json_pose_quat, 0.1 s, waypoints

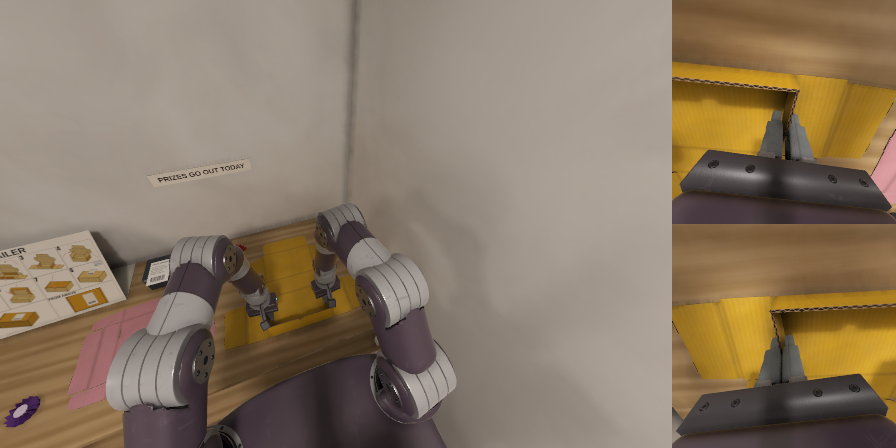R 417 -136 46, 0 0 -100, -10 99 0, 6. L 421 84 46, 0 0 -100, 12 99 0, 11. Base. Camera 20 -29 863, 66 -25 -71, -35 -94 0
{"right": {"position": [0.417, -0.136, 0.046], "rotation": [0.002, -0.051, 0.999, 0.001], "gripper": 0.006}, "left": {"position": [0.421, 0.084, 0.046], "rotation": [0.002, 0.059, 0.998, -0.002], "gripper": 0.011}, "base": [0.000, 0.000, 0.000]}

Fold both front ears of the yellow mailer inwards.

{"right": {"rotation": [0.002, -0.054, 0.999, 0.000], "gripper": 0.030}, "left": {"rotation": [0.000, 0.058, 0.998, 0.000], "gripper": 0.030}}
